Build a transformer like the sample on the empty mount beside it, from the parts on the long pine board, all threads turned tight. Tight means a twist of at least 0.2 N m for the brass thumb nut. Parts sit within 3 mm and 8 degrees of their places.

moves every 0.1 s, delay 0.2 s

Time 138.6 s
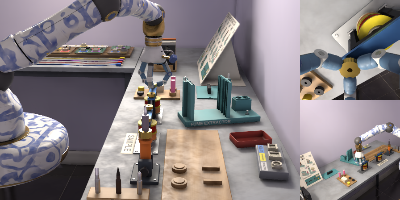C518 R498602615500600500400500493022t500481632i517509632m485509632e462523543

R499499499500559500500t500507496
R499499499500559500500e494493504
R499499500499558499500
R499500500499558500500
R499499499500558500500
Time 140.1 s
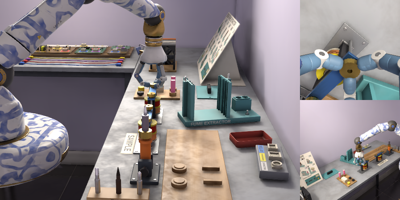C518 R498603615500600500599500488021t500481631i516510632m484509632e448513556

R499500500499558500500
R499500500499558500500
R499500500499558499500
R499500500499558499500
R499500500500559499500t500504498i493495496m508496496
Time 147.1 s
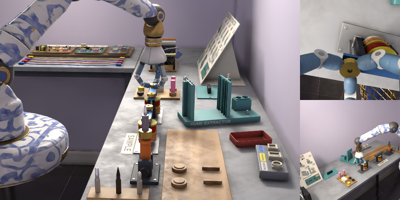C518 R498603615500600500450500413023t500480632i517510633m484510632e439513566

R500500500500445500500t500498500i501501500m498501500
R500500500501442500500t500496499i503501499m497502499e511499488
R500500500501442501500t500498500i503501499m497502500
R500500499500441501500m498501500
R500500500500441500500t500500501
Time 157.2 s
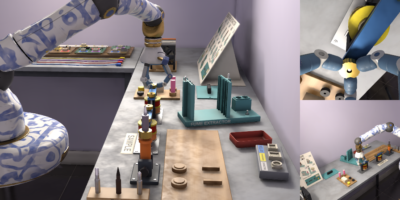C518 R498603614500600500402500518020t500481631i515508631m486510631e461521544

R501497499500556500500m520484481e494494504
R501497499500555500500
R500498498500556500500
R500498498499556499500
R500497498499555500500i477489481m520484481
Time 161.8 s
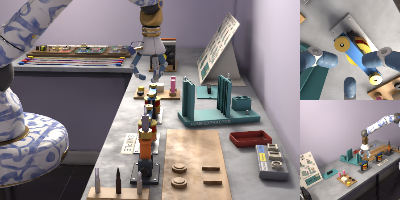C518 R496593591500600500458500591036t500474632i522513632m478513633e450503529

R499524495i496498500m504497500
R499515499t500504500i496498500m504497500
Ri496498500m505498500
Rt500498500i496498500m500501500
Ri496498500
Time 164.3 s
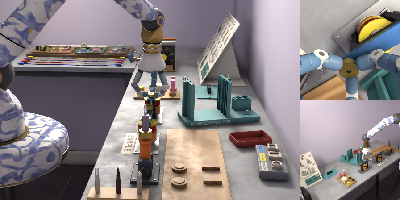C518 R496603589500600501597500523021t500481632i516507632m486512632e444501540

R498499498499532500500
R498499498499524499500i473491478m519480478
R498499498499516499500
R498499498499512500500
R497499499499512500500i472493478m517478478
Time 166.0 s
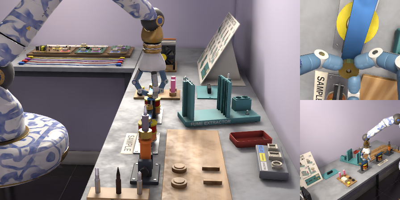C518 R497603589500600500592500460020t500481632i516505632m488513632e441500544

Rt501517487i472496479m516474477
hold
Rt501514490i476495483m515478481
R498499499500500500500t500506497i491498495m507492495
R498499499500499500500t500499500i501499500m501500500
R498499499499499500500i501500500m500501500
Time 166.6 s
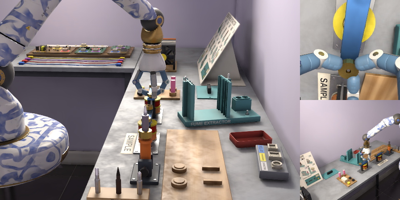C518 R497603589500600501591500457020t500481632i515507632m488513632e441500544

R499498500499498500500t500498500i502500500m498500500
R499489502t500498500i501501500m498500500
R499477504500498500500t500495499i504503499m494501499
R500466513500489500500t500495500i505504500m492501499
R502462524500477500500t500497501m493499500
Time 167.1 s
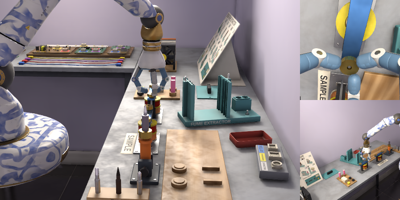C518 R496598590500600500592500461027t500477632i518509632m485515633e440499543

R503467533500466500500i503503500
R503475539500458501500m498498501
R503492540500459501500i500501500m499499500
R503510536500467500500
R502530525500480500500
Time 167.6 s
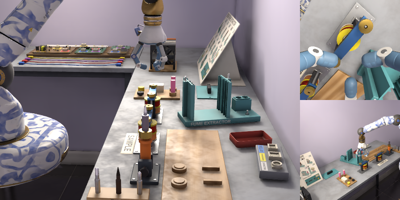C518 R498583607500600500597500522036t500474633i523513632m478514633e443504549

R501544513t500503500i499499500m502498500
R501541505t500505500i496498500m504497500
R500529501501500499500t500505500
R499515499t500504500i496498500m504497500
Rt500503500i496498500m504498500
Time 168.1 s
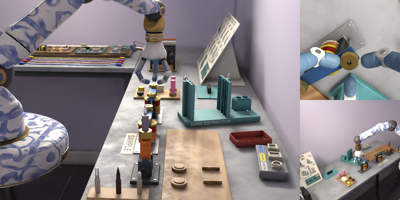C518 R498602615500600499592500539029t500478633i520511632m481511633e449514555

R500500500t500498500i496498500m504498500
Ri496498500m502499500
Rt500506496i492496495m508495494
Rt500514492i484491488m517491487
Rt500519488i478487480m523487479
hold
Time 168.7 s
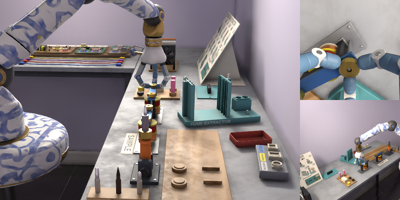C518 R498603615501600500592499539022t500480632i516509632m484509632e449514555

R500499500500501500500t500518488i478487479m524487479
R500499500500512500500i478487480
R500499500500525500500
R500498500500531499500i477488480m522486480
R500498500500533499500
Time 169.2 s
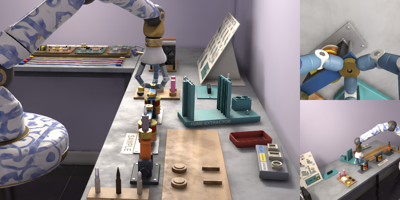C518 R498603614500600499598500521019t500482631i516507631m487510631e448514556

R500498501500533499500t500517488i474492480m519483481
R500498500500532499500i474494480m518480480
R500498500500521499500t500515490i476498484m514479483
R500498499500508500500t500516489i474499482m515476481
R500499499500500500500i474500482m515474480
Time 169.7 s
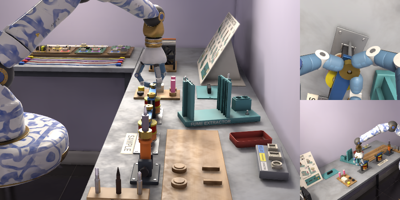C518 R498603615501600499595499468019t500482631i516501630m491516631e446513559

hold
R499499498t500517488i475502483m514473480
R499499498
Ri476504483m514472479
R500499499
Ri476505484m514471479
hold
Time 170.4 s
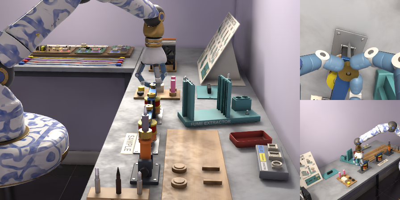C518 R498604616501600499595499467018t500483630i514501630m489516631e446514560

Ri476505484m514470478
Ri479500485
Rt500514490i483498488m517476480
R497499497500499500500t500506497i493499496m508490495
R497499497500498500500t500500499i500499500m501500500
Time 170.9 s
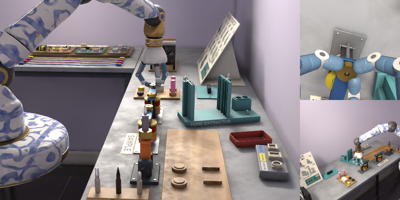C518 R499603616501600499595499468018t500482631i510507630m487514631e446514560

R497500497500497500500t500499499i501499499m499500500
R498499497t500499499i500500499m498500500
R499491498t500498500i500500499m498500500
R498480498501499500500t500496500i503502499m495500500
R495470495504499497500t500494501i507505500m492499500
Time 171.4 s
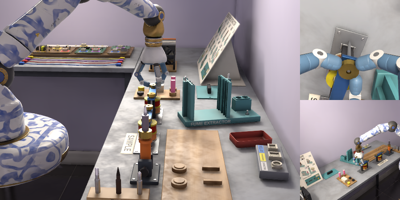C518 R498602615501600499595499470024t500479631i515508632m486517632e445513559

R490465490507499493500t500496501m493498500
R485465485511500489500t500498501
R481466482514500486500i502501501m498498501
R480467482514500486500i501500501
R482469483512500487500
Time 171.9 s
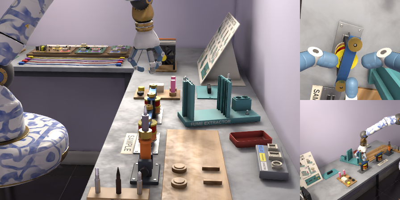C518 R493584609517597516595488470036t500474632i522513632m479514632e430493544

R488475488508500491500m499499500
R494480493504500496500
R498489498501500499500
hold
hold
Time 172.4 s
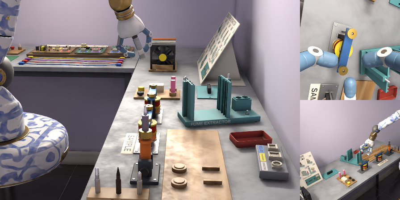C518 R487571604531591529592479468036t500474632i522513633m477513633e415484533

R500500500
hold
hold
hold
R500500500
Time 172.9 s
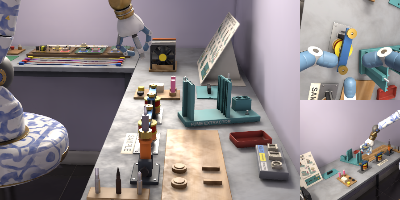C518 R487571604531591529592479468036t500474632i522513633m477513633e415484533

hold
hold
R500500500
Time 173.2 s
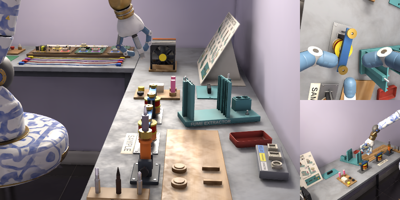C518 R487571604531591529592479468036t500474632i522513633m477513633e415484533

done
